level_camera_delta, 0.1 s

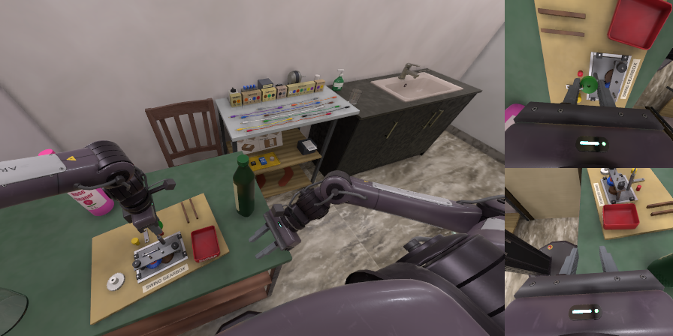R 14 573 216, -70 64 -30, -39 0 92, 40. L -294 558 276, 0 100 0, 48 0 -88, 33. Base. Camera 664, 0 73 68, 100 0 0

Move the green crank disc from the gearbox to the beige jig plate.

L485526540501500500490 B500500500
